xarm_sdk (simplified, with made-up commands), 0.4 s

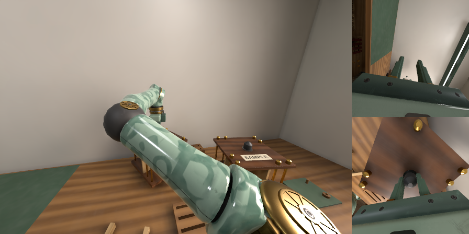R 548 -505 973, 1 0 -100, 50 -87 1, 31. L 531 475 1007, 77 -63 0, 0 1 100, 34. Base. Head -60 18. Camera 194 -81 1244, 48 -83 -30, -87 -50 0
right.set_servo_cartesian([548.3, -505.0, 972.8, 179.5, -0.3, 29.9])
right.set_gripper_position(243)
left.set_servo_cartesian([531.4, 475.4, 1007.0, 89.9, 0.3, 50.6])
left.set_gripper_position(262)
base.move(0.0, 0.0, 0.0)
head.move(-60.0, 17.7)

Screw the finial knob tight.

right.set_servo_cartesian([547.6, -504.5, 971.2, 180.1, -0.4, 0.0])
right.set_gripper_position(182)
base.move(0.0, 0.1, 0.0)
head.move(-59.9, 17.7)
